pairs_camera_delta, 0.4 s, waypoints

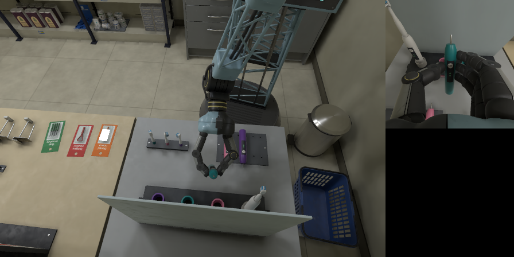R 64 124 678, -7 100 -2, -100 -7 7, 19, tips 0 -21 174, 30 21 177, 0 22 177, -30 23 177. Camera 803, -3 -52 -85

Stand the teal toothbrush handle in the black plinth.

position x=-60 y=+30 z=-29 rotation rx=-18.7 ry=-1.3 rz=+0.5 grip=-15 thumb thumb_x=+0 thumb_y=+21 thumb_z=-9 index index_x=+0 index_y=-14 index_z=-5 middle middle_x=+0 middle_y=-14 middle_z=-5 ring ring_x=+0 ring_y=-13 ring_z=-5
